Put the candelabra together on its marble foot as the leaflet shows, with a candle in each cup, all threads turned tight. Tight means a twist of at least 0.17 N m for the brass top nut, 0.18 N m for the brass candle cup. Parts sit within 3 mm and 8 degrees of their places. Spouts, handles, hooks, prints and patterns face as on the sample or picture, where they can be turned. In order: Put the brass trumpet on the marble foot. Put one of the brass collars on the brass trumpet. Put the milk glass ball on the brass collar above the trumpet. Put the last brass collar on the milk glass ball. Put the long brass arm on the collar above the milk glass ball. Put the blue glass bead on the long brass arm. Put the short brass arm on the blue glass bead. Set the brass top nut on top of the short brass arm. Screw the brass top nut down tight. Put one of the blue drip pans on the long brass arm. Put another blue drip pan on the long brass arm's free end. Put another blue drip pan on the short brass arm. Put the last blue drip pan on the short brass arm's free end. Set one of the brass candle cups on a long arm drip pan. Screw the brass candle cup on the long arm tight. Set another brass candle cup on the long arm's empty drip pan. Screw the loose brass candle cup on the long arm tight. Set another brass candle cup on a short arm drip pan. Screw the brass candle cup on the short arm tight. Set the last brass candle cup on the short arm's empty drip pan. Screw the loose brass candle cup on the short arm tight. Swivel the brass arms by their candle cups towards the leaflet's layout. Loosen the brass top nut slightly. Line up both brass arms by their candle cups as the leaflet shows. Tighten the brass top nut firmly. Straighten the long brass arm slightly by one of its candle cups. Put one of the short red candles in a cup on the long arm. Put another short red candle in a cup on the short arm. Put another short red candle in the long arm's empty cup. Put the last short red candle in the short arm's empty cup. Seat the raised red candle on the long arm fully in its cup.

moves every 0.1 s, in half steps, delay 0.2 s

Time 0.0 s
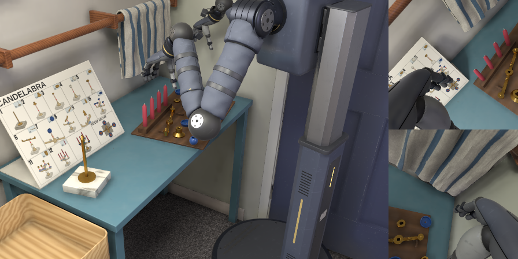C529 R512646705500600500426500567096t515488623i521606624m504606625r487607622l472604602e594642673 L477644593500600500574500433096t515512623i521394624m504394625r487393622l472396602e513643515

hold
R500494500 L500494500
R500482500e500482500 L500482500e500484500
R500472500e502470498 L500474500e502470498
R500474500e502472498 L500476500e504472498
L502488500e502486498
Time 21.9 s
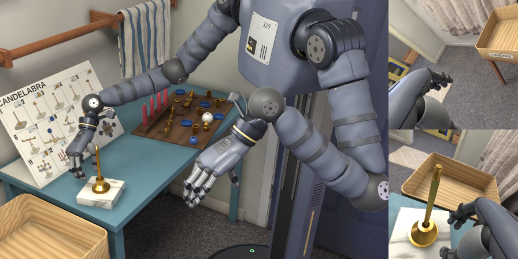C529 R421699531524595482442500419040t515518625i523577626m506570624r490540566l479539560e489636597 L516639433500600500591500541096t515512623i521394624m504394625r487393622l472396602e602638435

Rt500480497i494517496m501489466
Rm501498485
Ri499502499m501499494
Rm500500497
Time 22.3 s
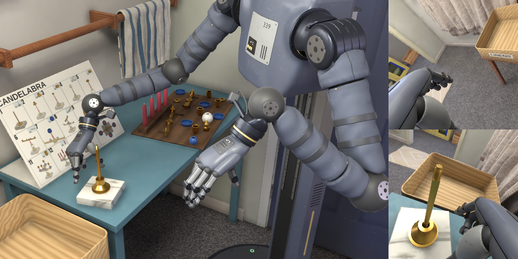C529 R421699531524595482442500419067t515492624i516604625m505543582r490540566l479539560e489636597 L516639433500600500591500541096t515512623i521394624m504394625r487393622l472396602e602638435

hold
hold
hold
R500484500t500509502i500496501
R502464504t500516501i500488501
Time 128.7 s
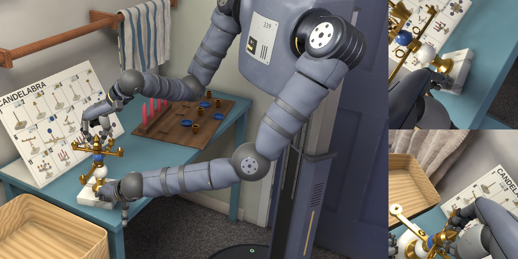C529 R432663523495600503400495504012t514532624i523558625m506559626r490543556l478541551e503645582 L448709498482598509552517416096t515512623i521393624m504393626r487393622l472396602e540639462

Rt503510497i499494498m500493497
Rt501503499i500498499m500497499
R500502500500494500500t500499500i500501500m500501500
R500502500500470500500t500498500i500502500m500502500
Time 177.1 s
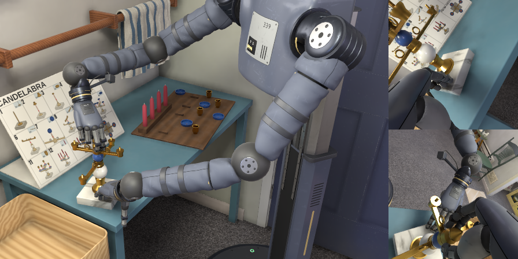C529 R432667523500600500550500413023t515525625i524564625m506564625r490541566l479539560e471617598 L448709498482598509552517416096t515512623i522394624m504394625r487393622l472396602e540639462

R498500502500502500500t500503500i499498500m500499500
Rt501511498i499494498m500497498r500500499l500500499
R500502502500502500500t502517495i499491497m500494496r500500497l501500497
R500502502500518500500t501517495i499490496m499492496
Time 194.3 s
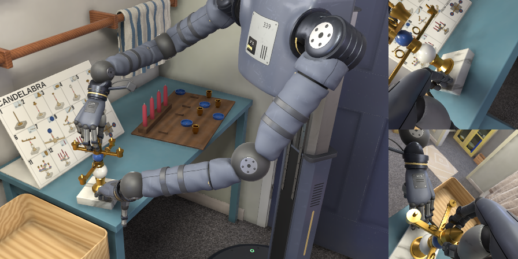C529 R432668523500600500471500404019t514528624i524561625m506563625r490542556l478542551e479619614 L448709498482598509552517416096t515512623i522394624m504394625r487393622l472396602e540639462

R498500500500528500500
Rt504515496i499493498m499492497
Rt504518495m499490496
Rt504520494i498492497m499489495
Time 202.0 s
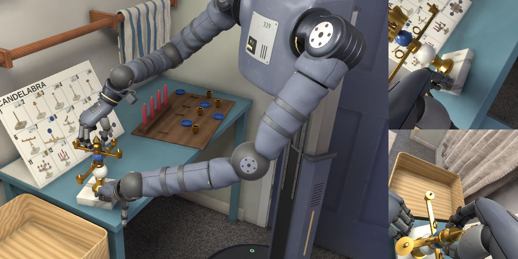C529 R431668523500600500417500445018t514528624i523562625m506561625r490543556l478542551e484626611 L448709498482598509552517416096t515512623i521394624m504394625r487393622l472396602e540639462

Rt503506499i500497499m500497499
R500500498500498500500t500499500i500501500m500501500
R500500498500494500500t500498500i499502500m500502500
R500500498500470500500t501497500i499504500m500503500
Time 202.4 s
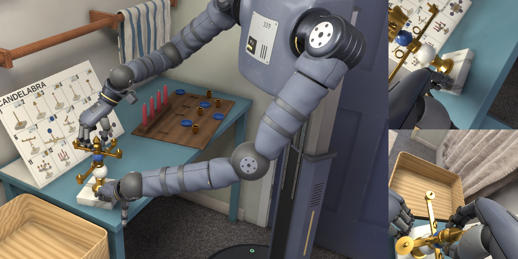C529 R431668523500600501417500444020t514527624i524563625m506562625r490543556l478542551e484626611 L448709498482598509552517416096t515512623i521394624m504394625r487393622l472396602e540639462

R500500498500444498500t501496500i500504500m500504500
R500500500500428498500t501495500i500507500m500507500r500498504l501498502
R500502502500420500500t501498500m500506500r500499504l500499503e467452515
R498502502500416500500i500503500r500498507l500498506
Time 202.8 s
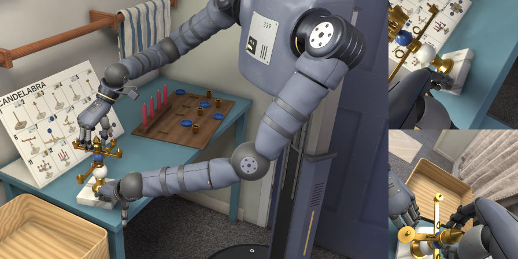C529 R432668523500600501437501422028t514523624i523567625m506566625r490543556l478542551e481622613 L448709498482598509552517416096t515512623i521394624m504393625r487393622l472396602e540639462

R498500502498416500500
R500498498498416498500r500500503l500500502
R500500498500420500500r500500502l501500502
R500500498500428500500r500500502
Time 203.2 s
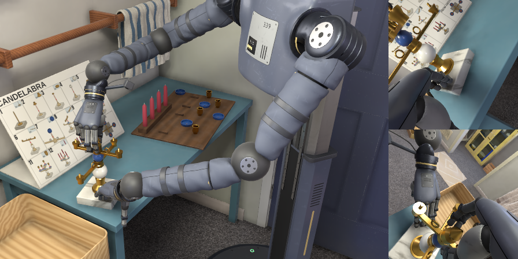C529 R432668523500600501496501400034t515522624i523571625m506571625r490540563l478539557e474614613 L448709498482598509552517416096t515512623i521394624m504394625r487393622l472396602e540639462

R500500500500454500500l500500502
Rr500500501l500500501
R500500502500498500500r500500501
hold
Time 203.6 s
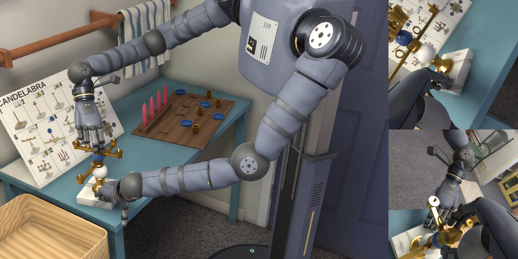C529 R432668523500600500538501407034t515522624i523571625m506571625r490540565l478539559e470613604 L448709498482598509552517416096t515512623i521394624m504393625r487393622l472396602e540639462

Rt500503500i501498500m500498500
R500502500500500500500t500505500i501495500m500496500
R500502500500498500500t500505500i500495500m500496500
Rt500505500i500495500m500496500
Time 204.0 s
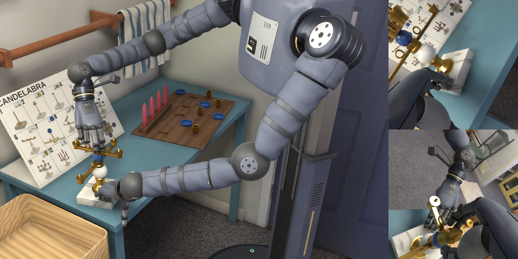C529 R432667523500600500538500407033t515523624i523571625m506571625r490540566l479539559e469613604 L448709498482598509552517416096t515512623i521394624m504394625r487393622l472396602e540639462

R498500500500498500500t500505500i500495500m500496500
Rt500499500i500495500m500496500
Ri500499500m500495500 Lm501503500
R500500500500502500500t500507498i499497499m500498499
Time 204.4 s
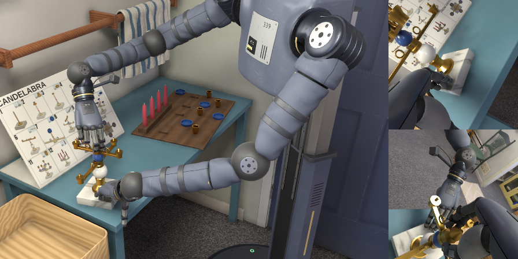C529 R432668523500600500539500408022t515528625i524564626m506565625r490540566l479539559e469613603 L448709498482598509552517416096t515512623i521394624m504394625r487393622l472396602e540639462

Rt501517496i499494498m500496498r500500497l500500498
Rt501520494i499493497m500495497l501500497 Lm501504501
Rt501517496i499493498r500500497 Li501500500
R500500498500516498500i499492497m499493497r500500497l501501498
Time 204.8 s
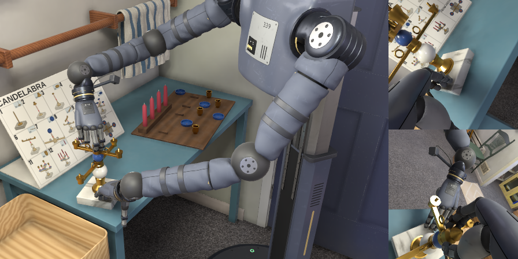C529 R432668523500600500538500408020t515529624i524563625m506564625r490540564l478539558e469613604 L448709498482598509552517416096t515512623i521394624m504393625r487393622l472396602e540639462

R500500498500536500500t501516495i498492498r500500497l500500498
R500500498500546500500t502518494m499492497r500500497l500500498
R498500498498546500500t503516495m500493497r500500497l500500498
R498500498498532500500t506517495i498492498m500492497l500501498 Lm501504502
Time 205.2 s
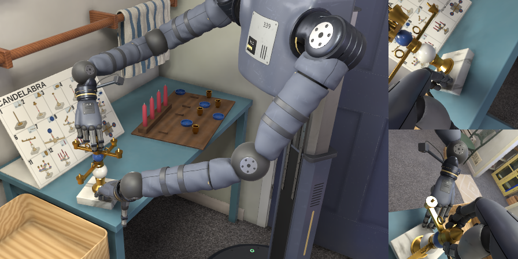C529 R432668523500600501522501402019t513530624i524562625m506564625r490540561l479540555e471613607 L448709498482598509552517416096t515512623i521394624m504393625r487393622l472396602e540639462

Rt508519494i498491497m500491497r500501497l500501498
Rt509521493i498490497m500490496l500501498
Rt510521493 Lm501503501
R496498498t509518495i498492498m500492497r499501499
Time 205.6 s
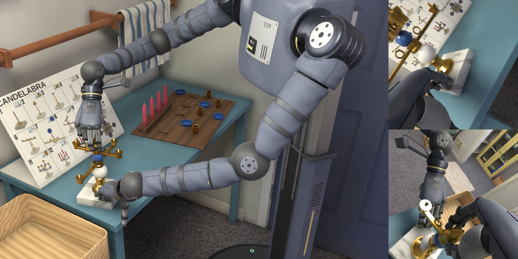C529 R432668523500600500503500400018t510530624i524562625m506564625r490541558l479541552e473614611 L448709498482598509552517416096t515512623i521394624m504394626r487393622l472396602e540639462

Rt504508498i499497499m500496499r500501500
Rt500499500i500501500m500501500r500500501l500500501
Rt500498500i500502500m500502500 Lm501503500
Rt500497500i500503500m500503500
Rt500497500i500504500m500504500
Rt502491500i499511500m500510500r500500502l501499502
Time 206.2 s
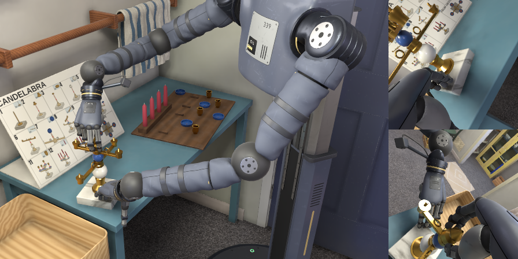C529 R432667523500600500503500400022t510527624i525563626m506565625r490541557l478541552e473614611 L448709498482598509552517416096t515512623i521394624m504394626r487393622l472396602e540639462

Rt503484500i499519500m500517500l501499504
Rt504484500i499517500m500516500r500499506l500500503
Rl500500503
Rr500499504
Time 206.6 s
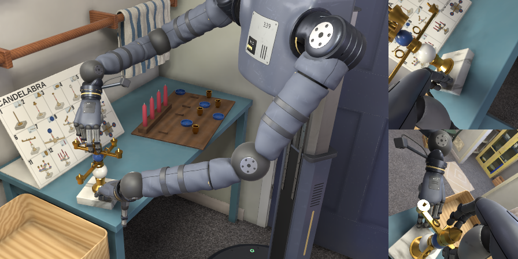C529 R431667523500600500503500400042t512518624i524575626m506576625r490541559l479540554e473614611 L448709498482598509552517416096t515512623i521394624m504393625r487393622l472396602e540639462

Rl500500502
Rr500500502
Rl500500501
Rl501499502
hold
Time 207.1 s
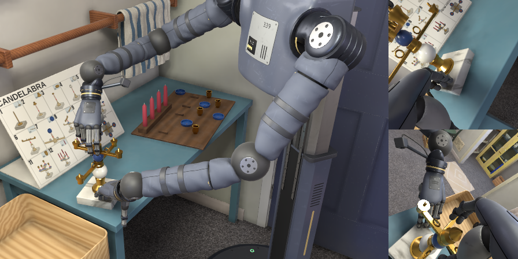C529 R432667523500600500503500400063t514508624i524585626m506586625r491540566l478540558e473614611 L448709498482598509552517416096t515512623i521394624m504394625r487393622l472396602e540639462

R500498500l500499501
hold
R498498500 Lm500504501
R498490500
R500476500
R500458502
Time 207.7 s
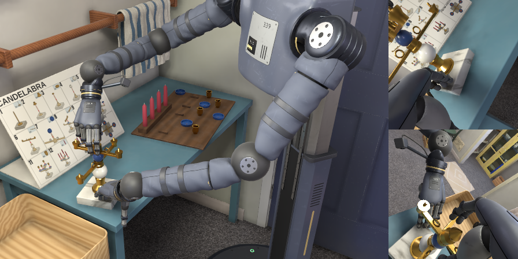C529 R431667523500600500503500400063t514508624i524585626m506586625r491540566l478539560e473614611 L448709498482598509552517416096t515512623i521394624m504394625r487393622l472396602e540639462

R501442508 Lm501503502
R504430526500498500500
R506428549500496500500
R510456581500494500500
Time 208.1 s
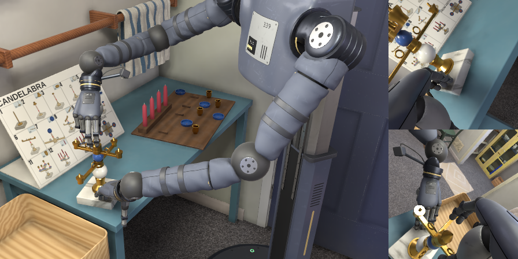C529 R432658524500600500503500400063t514508624i524585626m506586625r491540566l478539560e472611613 L448709498482598509552517416096t515512623i521394624m504394625r487393622l472396602e540639462

R514490607500490500500
R517524620500490498500e546464584 Lm500504500
R517546622500490498500
R519558620500488498500
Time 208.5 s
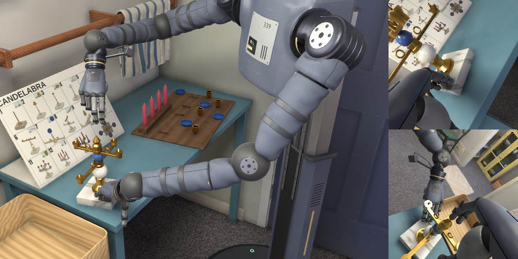C529 R434649540499600500508500400063t514508624i524585626m506586625r491540566l478539560e477604627 L448709498482598509552517416096t515512623i521394624m504393626r487393622l472396602e540639462

R523562614500486500500
R533564611502482500500
R542564610502478500500
R552566606500476500500
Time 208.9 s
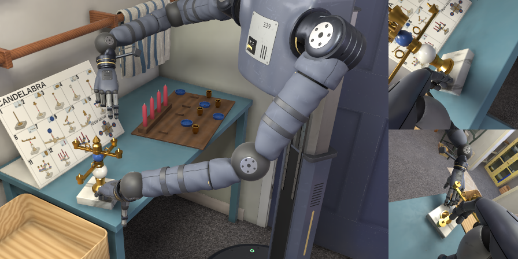C529 R439660567500600499517499401063t514508624i524585626m506586625r491540566l478539560e488596642 L448709498482598509552517416096t515512623i521394624m504394625r487393622l472396602e540639462

R558566601500472500500
R567564594502468498500
R575564590502466498500 Lm501503501
R581564587500464500500
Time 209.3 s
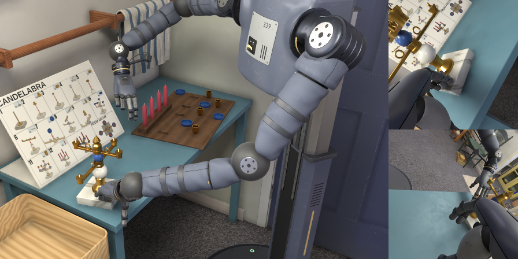C529 R450675591500600499535500406063t514508624i524585626m506586625r491540566l478539560e496589650 L448709498482598509552517416096t515512623i521394624m504394625r487393622l472396602e540639462

R586562581500462500500
R588558581500462500500
R590554583500464500500
R585550589500468500500
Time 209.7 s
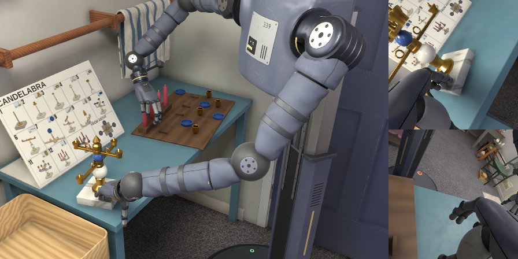C529 R465687608500600500556500417063t514508624i524585626m506586625r491540566l478539560e499586653 L448709498482598509552517416096t515512623i521394624m504394625r487393622l472396602e540639462

R583546593502472500500
R573534588502478500500
R560524581500486500500
R543514564500492500500
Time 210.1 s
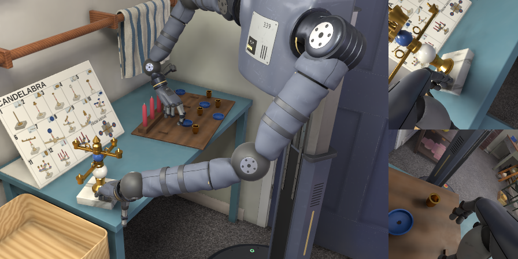C529 R487700630500600500577500436063t514508624i524585626m506586625r491540566l478539560e502584655 L448709498482598509552517416096t515512623i521394624m504394625r487393622l472396602e540639462

R525508542
R510502521
R504500506
hold
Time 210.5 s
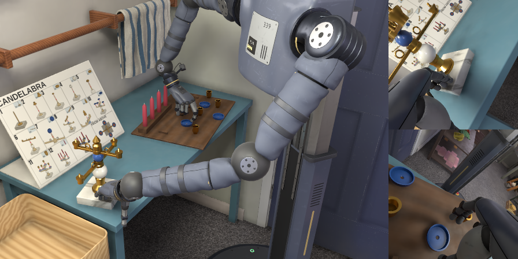C529 R497704644499600500581500441063t515508624i524585626m506586625r491540566l478539560e503583656 L448709498482598509552517416096t515512623i521394624m504394625r487393622l472396602e540639462

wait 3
R500500498
hold
R500500498
hold
hold
R498508500
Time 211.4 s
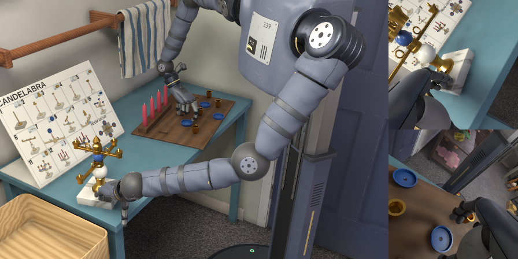C529 R498704644500600500581500441063t515508624i524585626m506586625r491540566l478539560e503583656 L448709498482598509552517416096t515512623i521394624m504394625r487393622l472396602e540639462

R498518500
R498528500
R500530500e502532494
R500524500e498526494
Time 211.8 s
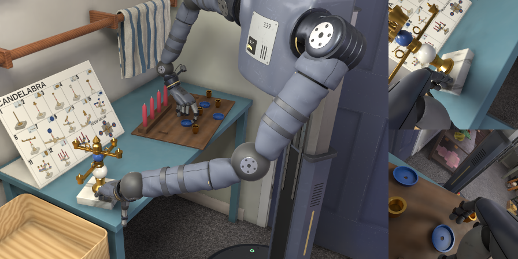C529 R498706644500600500581500441063t515508624i524585626m506586625r491540566l478539560e504585655 L448709498482598509552517416096t515512623i521394624m504394625r487393622l472396602e540639462

R498516500
hold
hold
hold
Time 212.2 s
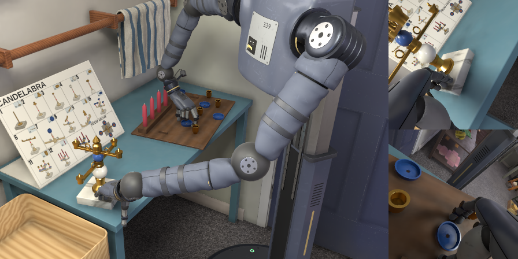C529 R498711644500600500581500441063t515508624i524585626m506586625r491540566l478539560e505591654 L448709498482598509552517416096t515512623i521394624m504394625r487393622l472396602e540639462

R500500500500500498500
Rt500505500i500496500m500496500
R500500500500498500500t500506500m500495500
Rt500506500i500496500m500495500
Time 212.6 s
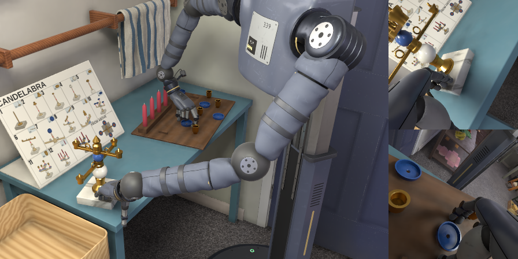C529 R498711644501600500581499441063t515508624i524585626m506586625r491540566l478539560e505591654 L448709498482598509552517416096t515512623i521394624m504394625r487393622l472396602e540639462

R500500502t500505500i500495500m500495500
R500500502500502500500t500504500i500495500m500495500
Rt500504500i500495500m500495500
R498500500500502500500t500499500i500495500m500495500
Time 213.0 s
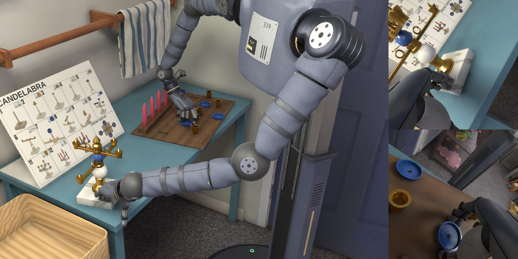C529 R498711645500600500581500442049t515515624i524579626m506579625r491540566l478539560e505591654 L448709498482598509552517416096t515512623i521394624m504394625r487393622l472396602e540639462

Rt500501500i500499500m501500500
R500500498500498500500t501506500i500498500m500499500r499500499l501500499
Rt501512499i500497499m500498499r500500497l501500497
R500500500500498500500t501513499i499495499m500495499r500500497
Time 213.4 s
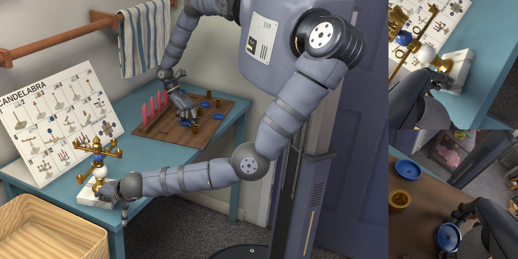C529 R498711645500600500581500441048t515514624i524576626m506577625r491540566l478539560e505591654 L448709498482598509552517416096t515512623i521394624m504394625r487393622l472396602e540639462

Rr500500497l501500497
R500498500t501512498i499493499m500493498r500500497l501500497
R500488500500502500500r500500497
R498478498m500493499r500500497l500500498 Lm501503500
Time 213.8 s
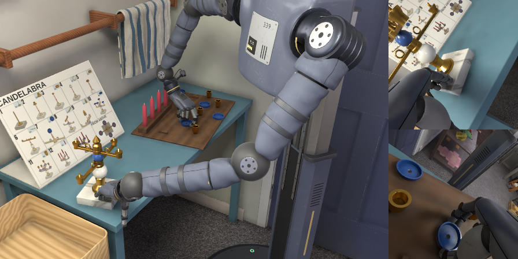C529 R498711645500600500582500442045t515517625i524576625m506577625r490540562l479539556e505591654 L448709498482598509552517416096t515512623i521394624m504394625r487393622l472396602e540639462

R493464487m500494499r500500497l500500498
R484454475
R468446449 Lm501503501
R454440424r499501499l500501499
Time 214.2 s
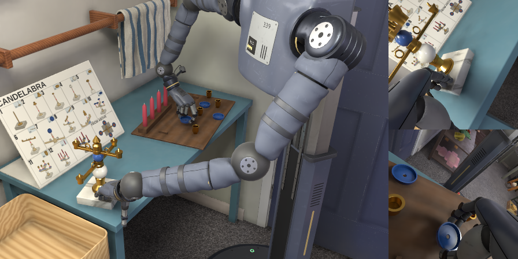C529 R497706644500600500581500441045t515516624i524576625m506576625r491540559l479539554e504586655 L448709498482598509552517416096t515512623i521394624m504394625r487393622l472396602e540639462

R443442407
R438446397
R436450395r500501499l500501499
R434452395
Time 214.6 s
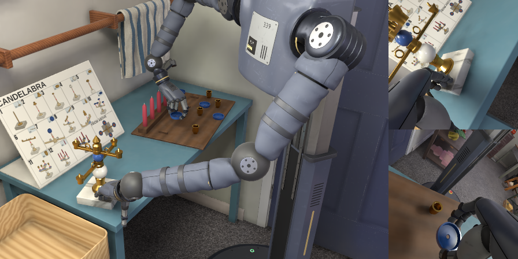C529 R488694628500600500581500442045t515516624i524576625m506576625r490540558l479540552e501578655 L448709498482598509552517416096t515512623i521394624m504393625r487393622l472396602e540639462

R434454393
R434456393r500502499l500501499
R434458393
R434460391 Lm501504502
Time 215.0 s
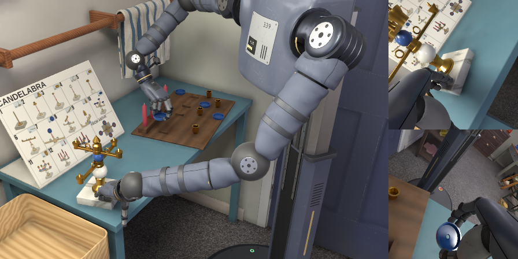C529 R472682602500600500581500442045t515516624i524576625m506576625r490541557l478541551e499585653 L448709498482598509552517416096t515512623i521394624m504393625r487393622l472396602e540639462

R434460391e451566438
R434458393e444556427
R432458392e440548419
R436460393
